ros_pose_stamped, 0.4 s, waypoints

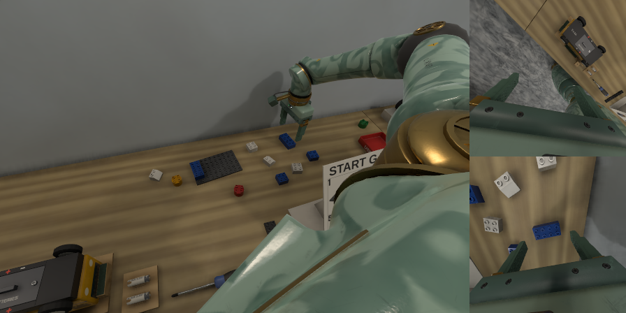R 375 -599 68, -1 0 -100, 94 -34 -1, 86. L 371 374 427, 0 0 -100, 0 -100 0, 110. Base. Head -45 50. Camera 110 -55 601, 45 -45 -77, -71 -71 0
right_pose: {position: {x: 0.3745, y: -0.5987, z: 0.0683}, orientation: {x: -0.818, y: -0.576, z: 0.002, w: 0.002}}
right_gripper: {position: 0.0859}
left_pose: {position: {x: 0.3713, y: 0.3743, z: 0.4272}, orientation: {x: 1.000, y: 0.000, z: 0.001, w: 0.001}}
left_gripper: {position: 0.1100}
base: {forward: 0.0000, left: 0.0000, turn_left: 0.000}
head: {pan: -0.786, tilt: 0.873}

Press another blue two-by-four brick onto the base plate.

right_pose: {position: {x: 0.3738, y: -0.5976, z: 0.0605}, orientation: {x: -0.818, y: -0.576, z: 0.001, w: 0.002}}
base: {forward: 0.0002, left: 0.0001, turn_left: 0.000}
